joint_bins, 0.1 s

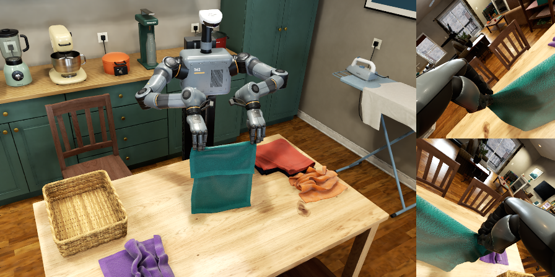R joints 61 46 -41 88 41 -74 45, 744 -182 1117, 17 0 -98, 98 0 17, 1, tips 17 32 123, 24 48 124, 6 51 126, -13 48 121. L joints 82 42 -69 85 47 -69 66, 741 53 1118, 18 0 -98, -98 0 -18, 0, tips 16 -35 124, 24 -49 125, 6 -50 124, -13 -47 121. Torso joints 676. Base. Camera 1930 -471 1915, -82 22 -53, 24 97 3

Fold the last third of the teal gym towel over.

124 131 129 136 127 125 131 0 128 128 128 128 128 128 128 128 128 128 128 128 125 132 129 137 127 125 132 0 128 128 128 128 128 128 128 128 128 128 128 128 128 128 128 128
